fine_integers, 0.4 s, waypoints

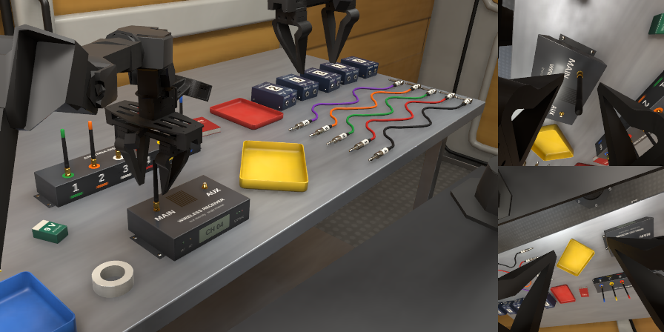R 275 -111 1119, -5 -7 -100, 2 100 -7, 66. L 392 87 940, 0 0 -100, 97 23 0, 44. Camera -161 445 1305, 63 -63 -46, -69 -72 5
27477,-11079,111941,-319,-30859,1038,6600,39194,8749,94049,-19496,-24609,36,4400

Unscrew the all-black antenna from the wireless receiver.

27482,-11087,111936,-321,-30863,1052,6600,39273,8690,90395,-19425,-24521,-6,4400
